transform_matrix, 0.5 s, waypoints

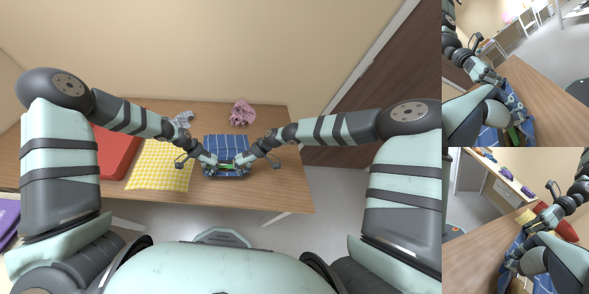R 399 -56 70, -22 0 -97, -10 99 2, 0, tips 12 33 105, 16 42 105, 5 40 106, -9 36 47. L 385 74 70, -23 0 -97, -7 100 2, 0, tips 11 -32 105, 21 -38 104, 5 -41 106, -8 -36 47. Base. Head 5 55. Camera 127 6 640, 57 5 -82, 9 -100 0
right matrix: -0.969 -0.102 -0.224 0.399 -0.105 0.995 0.000 -0.056 0.223 0.024 -0.975 0.070; gripper: 0.000; thumb: 0.012 0.033 0.105; index: 0.016 0.042 0.105; middle: 0.005 0.040 0.106; ring: -0.009 0.036 0.047
left matrix: -0.970 -0.074 -0.230 0.385 -0.076 0.997 0.000 0.074 0.229 0.018 -0.973 0.070; gripper: 0.000; thumb: 0.011 -0.032 0.105; index: 0.021 -0.038 0.104; middle: 0.005 -0.041 0.106; ring: -0.008 -0.036 0.047
base: 0.000 0.000 0.000
head: 0.088 0.961

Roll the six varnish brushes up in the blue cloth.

right matrix: -0.922 -0.098 -0.374 0.430 -0.102 0.995 -0.008 -0.058 0.373 0.031 -0.927 0.077; thumb: 0.015 0.056 0.095; index: 0.016 0.030 0.100; middle: 0.004 0.029 0.099
left matrix: -0.920 -0.069 -0.385 0.417 -0.075 0.997 -0.001 0.077 0.384 0.028 -0.923 0.077; thumb: 0.015 -0.056 0.095; index: 0.017 -0.030 0.100; middle: 0.004 -0.029 0.099; ring: -0.008 -0.035 0.048
